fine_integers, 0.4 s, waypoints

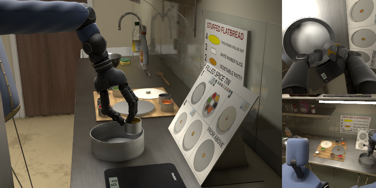R 779 -305 126, 37 -3 -93, 93 -7 37, 6, tips 0 -18 176, 15 11 178, -15 10 178. Base. Camera 983 -1383 560, -13 94 -30, 99 13 -1
77860,-30452,12554,20824,19334,3695,578,0,-1752,17640,1517,1111,17823,-1517,1041,17796,0,0,0

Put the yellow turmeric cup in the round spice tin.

77844,-30503,10699,20823,19346,3680,0,0,-639,17218,1517,274,17469,-1517,186,17467,-2,-2,2
